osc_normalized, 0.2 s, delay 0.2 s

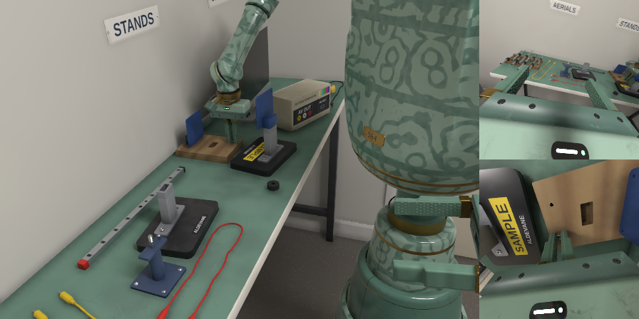R 250 -491 37, -1 0 -100, 70 -72 -1, 10. L 343 292 257, 74 -67 -12, -67 -74 -2, 110. Base. Camera 645 570 567, -32 -82 -47, -92 39 -7

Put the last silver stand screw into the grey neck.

[0.001, 0.000, 0.052, 0.000, 0.000, 0.000, 1.00, 0.000, 0.000, 0.000, 0.000, 0.000, 0.000, -1.00, 0.000, 0.000, 0.000]
